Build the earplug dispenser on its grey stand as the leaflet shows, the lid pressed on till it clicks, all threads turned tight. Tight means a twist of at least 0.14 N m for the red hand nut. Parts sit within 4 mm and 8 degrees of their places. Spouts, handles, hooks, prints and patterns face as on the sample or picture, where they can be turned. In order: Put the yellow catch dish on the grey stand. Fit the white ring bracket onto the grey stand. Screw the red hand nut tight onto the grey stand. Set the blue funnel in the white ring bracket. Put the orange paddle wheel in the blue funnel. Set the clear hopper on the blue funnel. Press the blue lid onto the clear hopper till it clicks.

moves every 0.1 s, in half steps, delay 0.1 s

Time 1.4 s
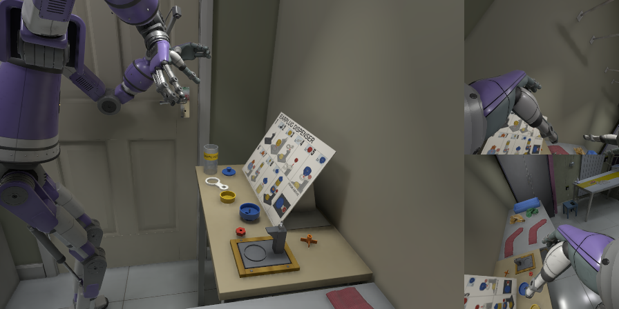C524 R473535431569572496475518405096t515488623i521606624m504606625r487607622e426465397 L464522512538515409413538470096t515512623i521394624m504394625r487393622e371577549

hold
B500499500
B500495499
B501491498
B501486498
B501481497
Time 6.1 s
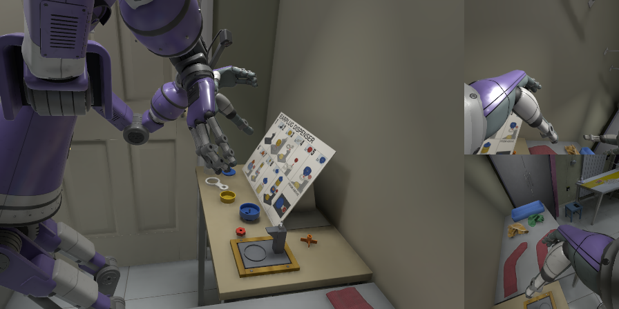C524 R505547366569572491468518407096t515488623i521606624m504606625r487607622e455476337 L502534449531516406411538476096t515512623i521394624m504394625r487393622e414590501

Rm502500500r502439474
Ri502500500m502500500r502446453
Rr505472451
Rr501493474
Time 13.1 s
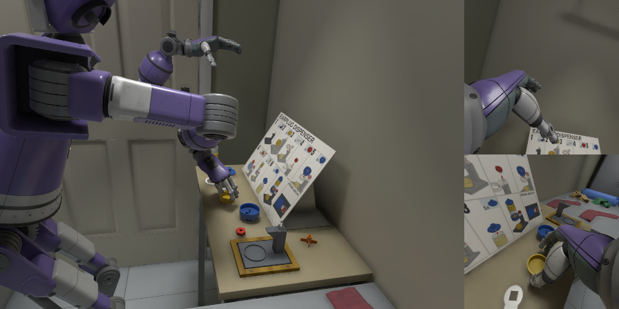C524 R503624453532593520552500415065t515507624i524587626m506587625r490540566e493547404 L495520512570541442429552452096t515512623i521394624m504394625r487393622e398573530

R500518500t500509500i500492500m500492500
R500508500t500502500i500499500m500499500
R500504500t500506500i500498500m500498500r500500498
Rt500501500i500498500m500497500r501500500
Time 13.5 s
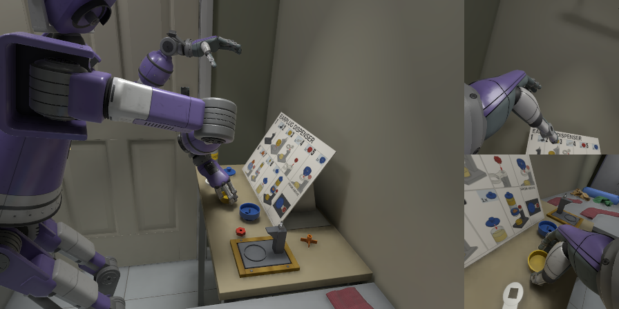C524 R503628453532593520552500415055t515512624i524582626m506581625r490540566e493549405 L495520512570541442429552452096t515512623i521394624m504394625r487393622e398573530

Rt500504500i500495500m500495500r500500501
Rt500504500i500495500m500495500r500500501
Rt500501500i500499500m500499500
Rt500504499i500498499m500498499r500500499
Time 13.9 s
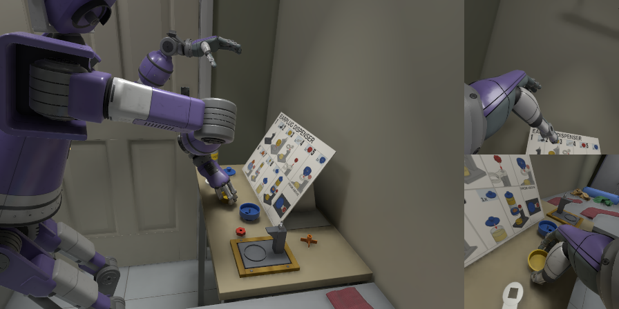C524 R503628453532593520552500415049t515514625i524579626m506578626r490540566e492549405 L495520512570541442429552452096t515512623i521394624m504394625r487393622e398573530

Rt500506499m500497499r500500497
Rt500507499i500497499m500496499
R500498500i500497500r500500497
R500486498r500500497
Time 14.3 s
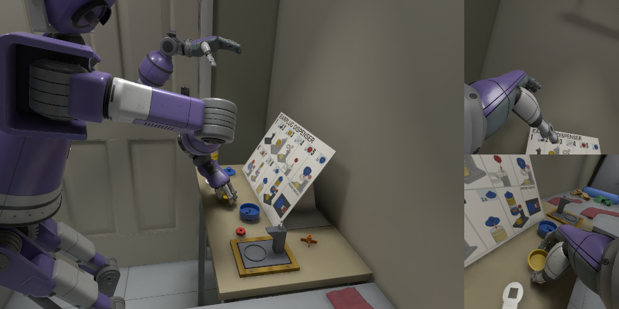C524 R503628453532593520552500415048t515515624i524579625m506578625r490540564e492549405 L495520512570541442429552452096t515512623i521394624m504394625r487393622e398573530

R501470494r500500497
R503452477500498500500r500500497
R506444455
R508452428500496502500e523454429
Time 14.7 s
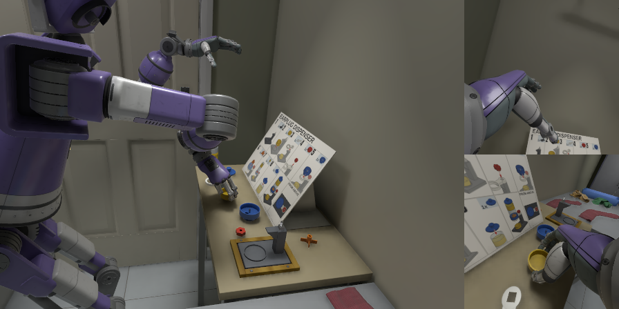C524 R503622451532592520553500415048t515515624i524578625m506578625r490540560e494545402 L495520512570541442429552452096t515512623i521394624m504394625r487393622e398573530

R508472408r500501499e518462416
R509488397500496500500
R509498395
R509506397498498500500
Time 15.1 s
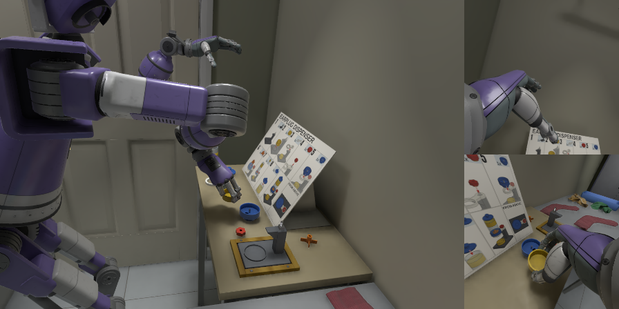C524 R505615431531592522555501417048t515515624i524578625m506578625r490541559e498537379 L495520512570541442429552452096t515512623i521394624m504394625r487393622e397573530

R511510397498498500500
R513512396500496500500
R516512398
R520512399498498500500e459504384
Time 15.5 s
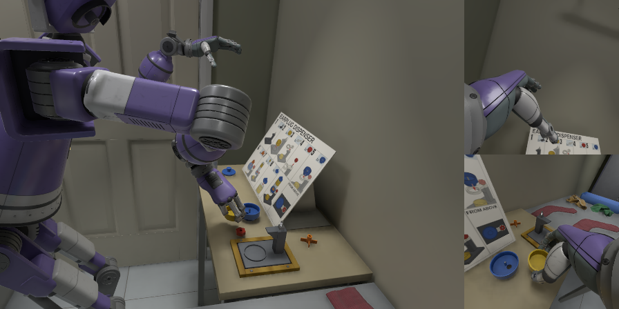C524 R507617412531593522557500418048t515515624i524578625m506578625r490541558e496535363 L495520512570541442429552452096t515512623i521394624m504394625r487393622e397573530

R527512404498498500500e446514379
R540510423500498500500e444518400
R551508445500498498500e458510434
R550508468500498498500
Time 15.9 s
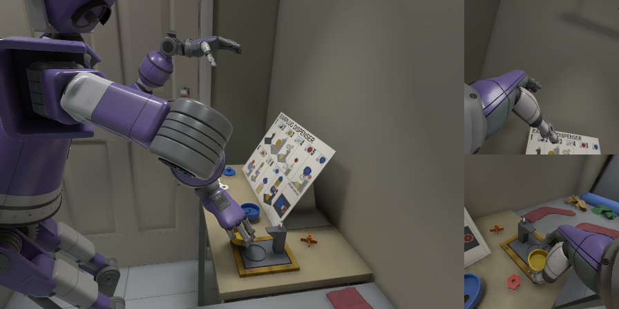C524 R513619392530593522558500419048t515515624i524578625m506578625r490541558e486537339 L495520512570541442429552452096t515512623i521394624m504394625r487393622e398573530

R540510485
R521510495
R508506498500500500500
hold
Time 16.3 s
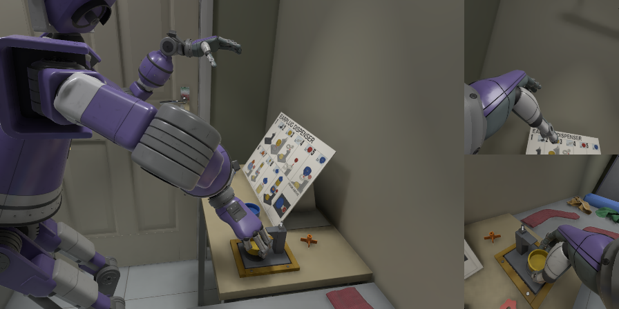C524 R521621387530593522559500419048t515515624i524578625m506578625r490541558e483538335 L495520512570541442429552452096t515512623i521394624m504394625r487393622e397573530

R500502500
hold
Rt501506500i499497500r500501499
hold
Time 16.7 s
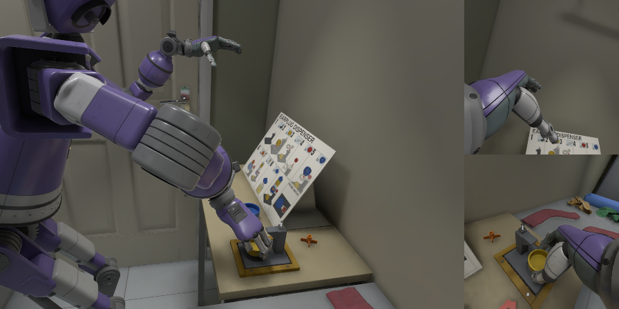C524 R521622387530593522559500419048t515515624i524578625m506578625r490541558e483538336 L495520512570541442429552452096t515512623i521394624m504394625r487393622e397573530

hold
R498502500
R498506502498500502500
R500508502
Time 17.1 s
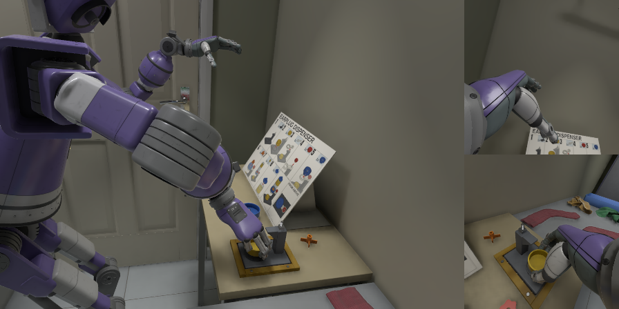C524 R521622387530593522559500419048t516515624i523578625m506578625r490542558e483538336 L495520512570541442429552452096t515512623i521394624m504394625r487393622e397573530

R500510502
R500510500
R500510498
R500506498
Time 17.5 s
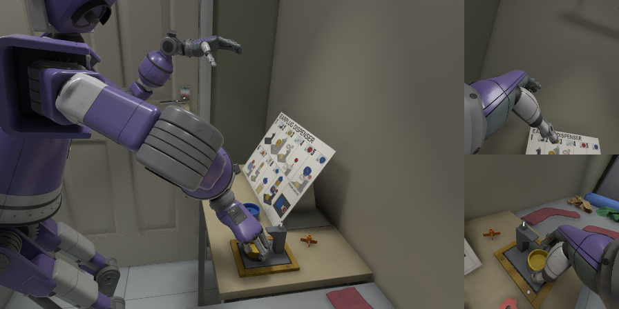C524 R521624388529593522559500419048t516515624i523578625m506578625r490542558e484539337 L495520512570541442429552452096t515512623i521394624m504394625r487393622e397573530

R500504500
hold
R500502500
R500500500
hold
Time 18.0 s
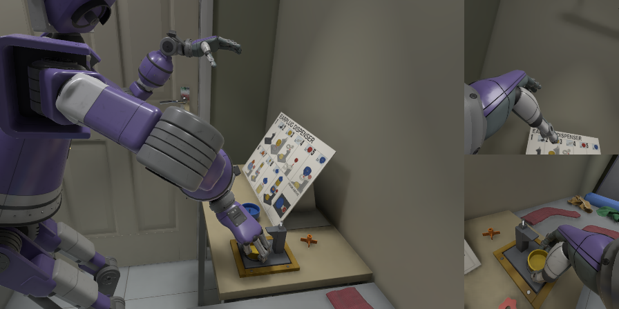C524 R521625388530593521559500419048t516515625i523578625m506577625r490542558e484539337 L495520512570541442429552452096t515512623i521394624m504394625r487393622e397573530

hold
hold
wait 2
Rt500504500i500498500m500498500
R500498500500498500500t500501500i500499500m500499500
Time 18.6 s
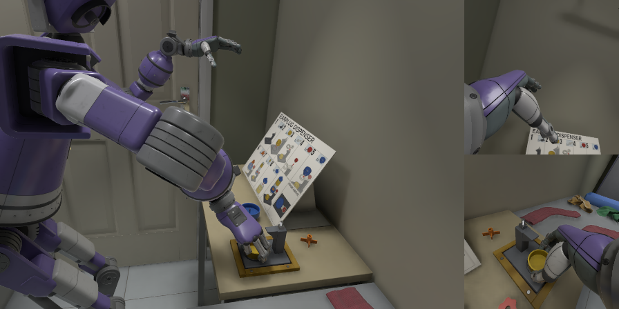C524 R521625388529593522559500419048t516515625i523578625m506577625r490542558e484539337 L495520512570541442429552452096t515512623i521394624m504394625r487393622e397573530

Rt500499500i500501500m500501500
Rt500499500i500502500m500502500
Rt500498500i500503500m500503500
Rt500497500i500503500m500503500
